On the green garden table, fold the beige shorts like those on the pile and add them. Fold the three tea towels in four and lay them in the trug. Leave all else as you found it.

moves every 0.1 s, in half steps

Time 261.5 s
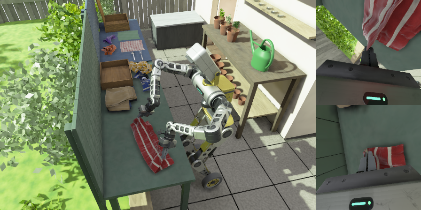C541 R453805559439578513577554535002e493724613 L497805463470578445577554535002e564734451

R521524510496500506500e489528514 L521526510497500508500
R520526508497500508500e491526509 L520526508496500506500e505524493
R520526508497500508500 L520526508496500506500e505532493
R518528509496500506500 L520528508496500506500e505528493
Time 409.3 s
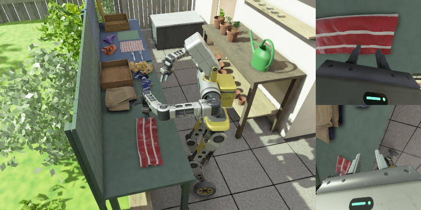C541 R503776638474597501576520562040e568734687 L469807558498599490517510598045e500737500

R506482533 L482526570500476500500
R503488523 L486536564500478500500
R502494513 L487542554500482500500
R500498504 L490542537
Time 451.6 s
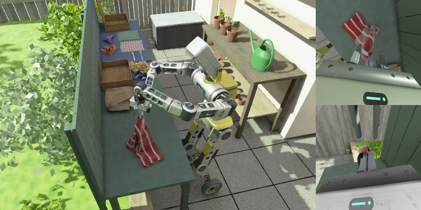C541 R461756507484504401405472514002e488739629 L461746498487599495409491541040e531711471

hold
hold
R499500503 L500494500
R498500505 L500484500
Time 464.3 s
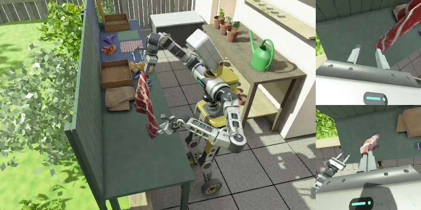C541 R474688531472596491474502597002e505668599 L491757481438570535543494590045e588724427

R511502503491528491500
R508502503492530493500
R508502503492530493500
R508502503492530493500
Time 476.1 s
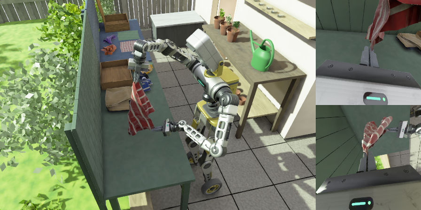C541 R460694522479597492597522505002e507671580 L479792514404526510511503599002e578774454

R505502504506468504500 L505494488495502496500
R506502504506468504500 L504492487495504496500
R506502504508470503500 L504490487495504496500
R505504504508470503500 L506492486495504496500
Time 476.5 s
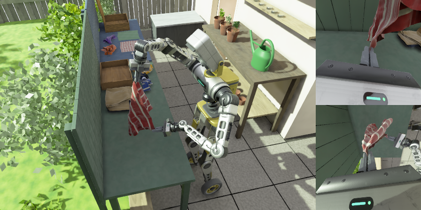C541 R461694522478597492593523528002e507670583 L480791511405530511513506599002e578771450

R506504504506468504500 L506492486495504496500
R507504505506468504500 L506492486495504496500
R507504505506468504500 L505490484495502496500
R506504504506468504500 L505490484495502496500
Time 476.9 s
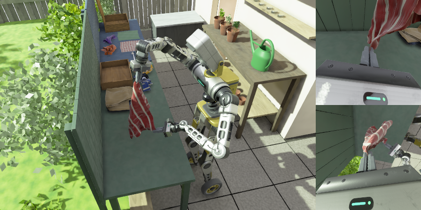C541 R462695523478597491583524551002e506670587 L482789507406533512516508598002e579767446

R506504504508468503500e501494511 L505490484495504496500
R507504505508470503500 L507490483493504495500
R507504505508470503500 L507490483492506493500
R507506505508468503500 L507492483491506491500
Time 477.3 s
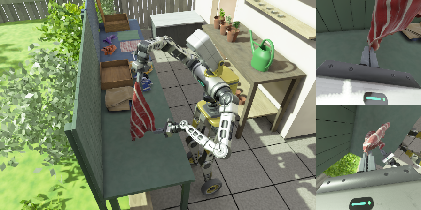C541 R464696524478597492568522570002e506669589 L483787504409538514520512597002e580761442

R508506507508468503500 L507492483490508489500
R508506507509470504500 L508492480489508488500
R510506506509470504500 L508490480489508488500
R510508506510470502500 L511488481490506489500
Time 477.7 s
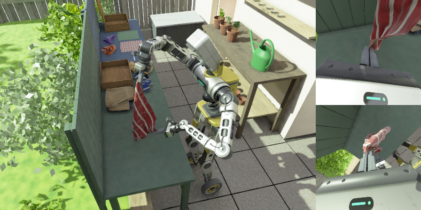C541 R466698526477597493550518585002e505669592 L485785500413547516526518595002e579754437

R511508508510470502500 L510490479488506490500
R511508508508468503500 L510490479488508490500
R511508508508468503500e501498515 L510488479490508489500
R511508508508470503500 L511488478490508489500e504458482
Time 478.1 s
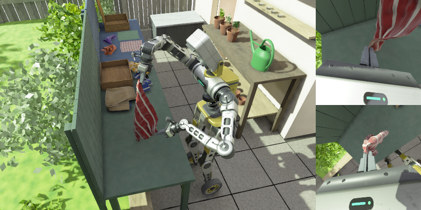C541 R468700528476597494528513595002e504670595 L487782495418554516533523592002e580746433

R513508507509470504500 L512488476490508489500
R513510507509470504500 L510486477490508489500
R512512505510468502500 L510488477489506488500
R512512505510468502500 L510488477489506488500
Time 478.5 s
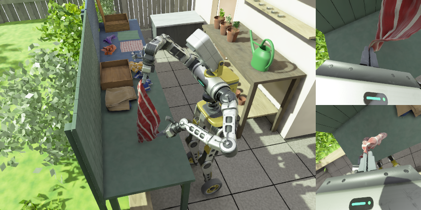C541 R471702529475597495505507600002e503670598 L490779490423562516540527588002e581738430

R512512505510470502500 L512486476490508489500
R512510505508470503500 L512484476490508489500
R512512505510470502500 L512484476487510489500
R513512504512470501500 L511486474486510485500
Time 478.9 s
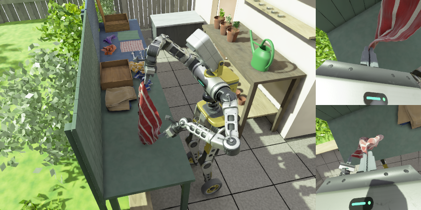C541 R473704530475597496483500598002e502671600 L492776485430570515548530582002e584732428

R513514504513470498500 L513486473486510485500
R513516504513470498500e499502503 L514482475486510485500
R513516504511470499500 L513480473486510485500
R515516503512470501500 L514480470486510485500
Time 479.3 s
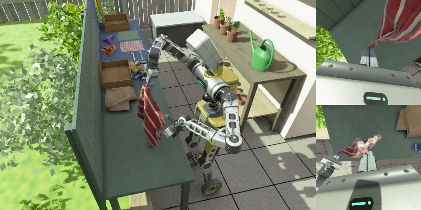C541 R476708531476597499461491592002e501672600 L495772479440579512557533575002e585727427

R514518502513470498500 L514480470486510485500
R513520503513470498500 L515480472486510485500
R513520503511470499500 L515480472486510485500
R515520503511470499500 L514478470486510485500
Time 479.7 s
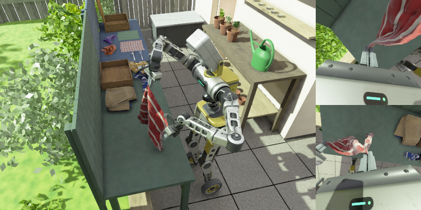C541 R479712531477597502441484579002e500673600 L499768473450586507566533567002e585723427

R515520503513470500500 L513478469486510487500
R514522502513470500500 L515478468486510487500
R514524502513470498500e498502496 L517478467486510485500
R514524502511470499500 L516478465486510485500
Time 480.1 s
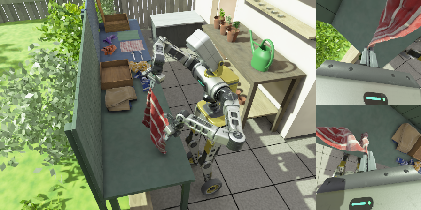C541 R482717532477597506425478562002e499675600 L502763465459591502575532558002e585720427

R514524502511470499500 L516480465486510485500
R513524500513470498500 L516480465486510485500
R515526499513472495500 L515480463483510484500
R518528500512472494500 L516480460483512484500
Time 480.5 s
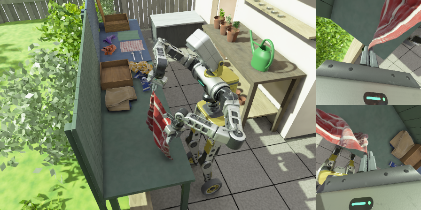C541 R486722532477597510413475543002e498676598 L505758457470595493582529548002e585717427

R518532500512472492500 L518480457485512483500e496484502
R517532498512472489500 L518480457485510483500e498484501
R517534498512472489500 L519480454483510484500e496486502
R519536497513472491500 L519480454483512484500e496490502
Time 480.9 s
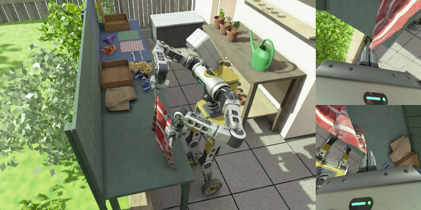C541 R489730532481597514405479521002e496680596 L509754448481597484589524538002e584714427

R518536495513474491500 L518480452485512483500e503486501
R517536494513474491500 L518480452485512483500e503486501
R517538494511474490500 L518480452485510483500e498494501
R518538495511474490500 L518480452483510484500e500496500
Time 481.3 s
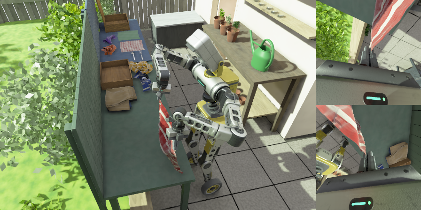C541 R493738530485597520401485500002e494684592 L513750438491596475595516528002e585712427

R518538495512474492500 L518482452486510485500e504492500
R515536494512476492500 L516482453486510487500
R512530494508480494500 L515486463487508489500
R509522495506486495500 L511490474491506491500
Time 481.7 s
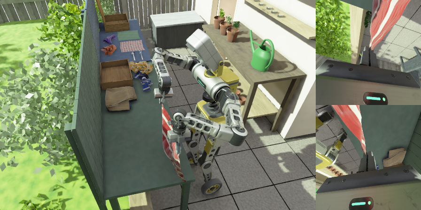C541 R496745529486596525402490483002e493688587 L517746429498594466597510520002e585711428

R504512500 L504494487
L502498495
R500500500
L500500500499500498500
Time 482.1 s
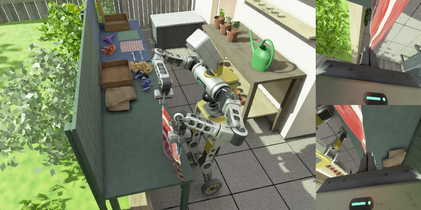C541 R497746529487596526402491482002e493689586 L517746427499594465598509520002e586710427

hold
hold
R500500500500498500500
hold
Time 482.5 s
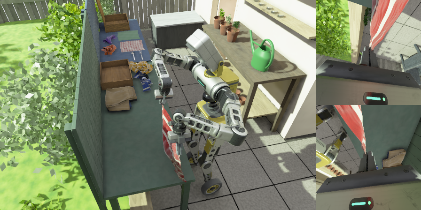C541 R497746529487596525402491481002e493689586 L517746427499594465598508520002e585710428

hold
hold
hold
hold
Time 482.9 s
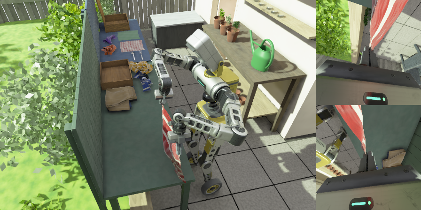C541 R497746529487596525402491481002e493689586 L517746427499594465598508520002e585710428

hold
hold
hold
hold
hold
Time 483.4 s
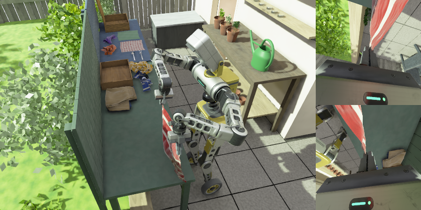C541 R497746529487596525402491481002e493689586 L517746427499594465598508520002e585710428

R498506501 L497508499
R495516503501500497500 L493516499501500497500
R488526504502500495500 L487526497502502495500
R484532504501500493500e491518505 L485532497501502493500
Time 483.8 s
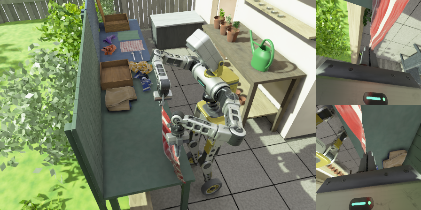C541 R495750530489596526402494481002e492691587 L515750427501594465598506519002e584711428

R482534505501498493500e491518505 L482534496501500493500
R479532504503498492500e492520502 L479532495501500493500
R476530501501500493500 L477530494502500495500
R474526498500500496500 L473526491501502497500
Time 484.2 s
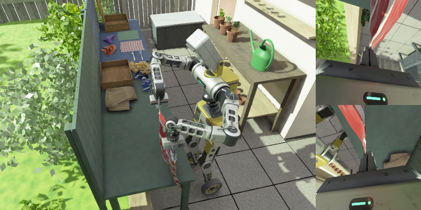C541 R490757530494596527402499481002e490696587 L511757426506594466598501519002e578713429

R469524496 L470522493
R468520494 L468520494500500500500
R467518492 L465518493
R464516491 L465518493
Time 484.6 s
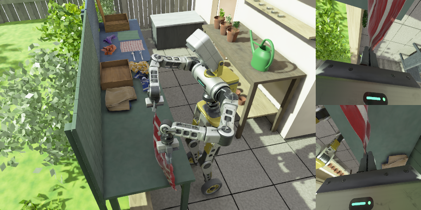C541 R483761529494596527402500481002e489699586 L503761424506594467598501519002e572714431

R464518491 L465516493
R467518492 L466518495
R467520492 L466520495
R468522494499500503500 L468522494499500503500
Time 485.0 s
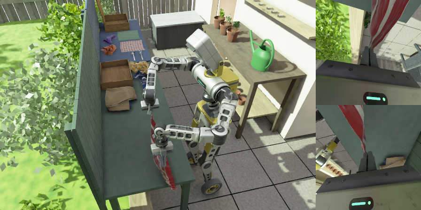C541 R476765527494596527402500481002e489703583 L496765423506594466598501519002e565715433

R468524494498500505500 L468524494498500505500
R470524493498498505500e501510488 L470524493
R470526493500498504500e503510487 L470524493500502504500
R470526493500500504500e503512487 L470526493498502505500
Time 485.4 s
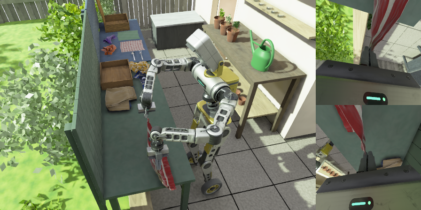C541 R469771526491596527402496480002e489706581 L489771422502594466598504519002e560718435

R470528495498500505500 L470528495498500505500
R472528494498500505500 L470528495498500505500
R470528495498500505500 L470528495500500504500
R472528494498500505500 L472528494500500504500
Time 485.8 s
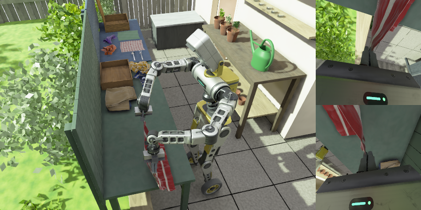C541 R463777525487596525402492481002e490709579 L483777420499594465598508519002e556720438

R472528494498500505500 L473528496498500505500
R472528494499500507500 L473528496497500508500
R472530494500498509500 L470528495498500510500
R472530494497498508500 L472530494498500510500
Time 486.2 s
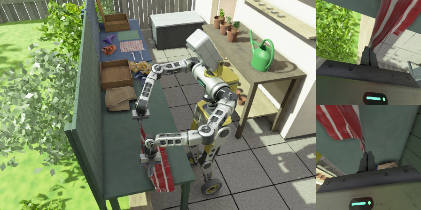C541 R457783523482595525403487480002e490714576 L477783419494593464597514519002e552724441

R473530496497500508500 L472530494497502508500
R475530495498500510500 L475530495497502508500
R475532495498500510500 L473530496498500510500
R475530495497500508500 L475530495498500510500
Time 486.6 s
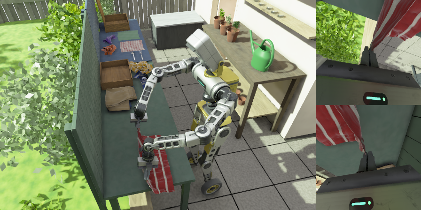C541 R451790522476594524404480481002e491718574 L471790418488592463596520519002e549728444

R480524497499500507500 L480526497
R487518497498498505500 L487518497500500504500
R495510498 L493508499499500503500
R497502499
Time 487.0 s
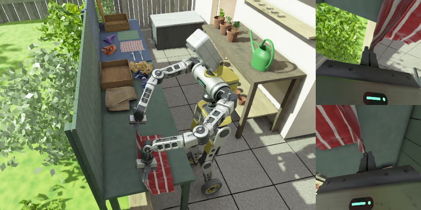C541 R449793522473594522405478480002e491721573 L469793418486592462596523518002e547730446

R498498501501500502500
hold
R500500500
hold
L500500500
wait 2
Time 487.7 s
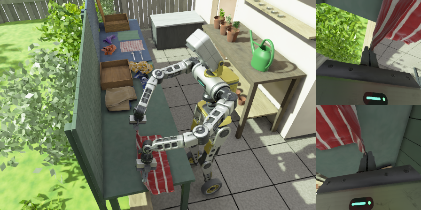C541 R449793522473594523405477480002e492721572 L469793418486591462596523518002e547730446

R507500501 L507502501501500502500e511492490
R514500502501502502500e498486505 L513502500502500504500
R524502503500502504500 L522502500500502504500
R531504504501502506500 L528504501501502506500
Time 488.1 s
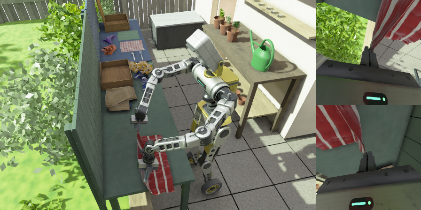C541 R452794522472593523405476481002e491719574 L471793418484591463595525518002e551729442

R534504505501502506500 L530506502501502506500
R533506503503504505500 L529506503503502505500
R531508504503504505500 L529508503503502505500
R534508505501502506500 L530510502501502506500
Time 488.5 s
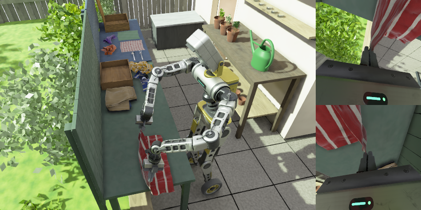C541 R459795523468591525406472483002e491718575 L478795418479591464594529517002e560729437

R532508506499502507500 L531510504500502509500
R530510505500502509500 L530510505500502509500
R530512505498500510500 L529514503499500512500
R530514505499500512500 L527516504499500512500
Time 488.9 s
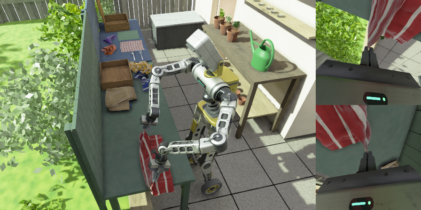C541 R466797524462589525407466484002e490717576 L484797419472589464592535517002e569730432

R528516506497500513500 L528516506499500512500
R529518503497500513500 L528516506497500511500
R527518504498500510500e505496488 L525518505497500513500
R527520504498500510500e506500486 L525520505497500513500
